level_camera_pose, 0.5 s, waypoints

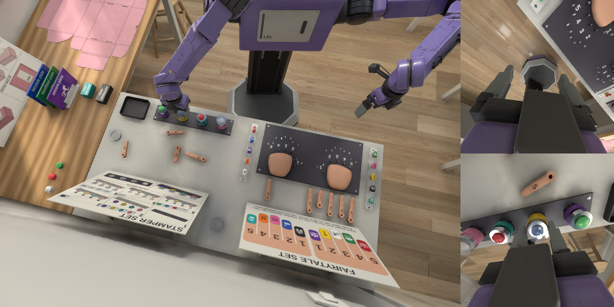R -224 923 454, 0 100 0, -96 0 27, 44. L 480 819 410, 0 100 0, -93 0 -38, 94. Base. Camera 984, -2 96 29, 100 3 0
R444731364500600500404500527044 L620705352500600500407500462094 B500500500

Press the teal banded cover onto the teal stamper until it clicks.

R443725361500600500402500521058
